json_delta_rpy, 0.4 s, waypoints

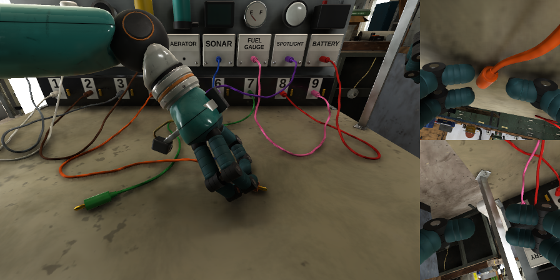R 501 -345 130, 68 0 -74, 28 93 25, 25, tips 0 -21 129, 12 21 131, -12 21 131. L 404 -56 9, -27 -62 -74, 96 -22 -16, 26, tips 0 22 129, 12 -20 130, -12 -21 131. Base. Head 0 29. Camera 191 0 192, 88 0 -48, 0 -100 0

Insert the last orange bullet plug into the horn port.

{"right": {"position": {"x": -0.3, "y": 0.4, "z": -0.3}, "rotation": {"roll": 0.2, "pitch": 0.0, "yaw": 0.0}, "thumb": {"thumb_x": 0.0, "thumb_y": -1.4, "thumb_z": 0.5}, "index": {"index_x": 0.0, "index_y": 0.6, "index_z": 0.0}, "middle": {"middle_x": 0.0, "middle_y": 0.1, "middle_z": 0.1}}, "left": {"position": {"x": -0.9, "y": -0.9, "z": -6.1}, "rotation": {"roll": 0.1, "pitch": -0.1, "yaw": 0.1}, "grip": 0.17, "thumb": {"thumb_x": 0.0, "thumb_y": -4.0, "thumb_z": -0.1}, "index": {"index_x": 0.0, "index_y": 3.2, "index_z": 0.7}, "middle": {"middle_x": 0.0, "middle_y": 4.0, "middle_z": 0.0}}, "base": {"forward": -0.1, "left": 0.6, "turn_left": 0.0}}
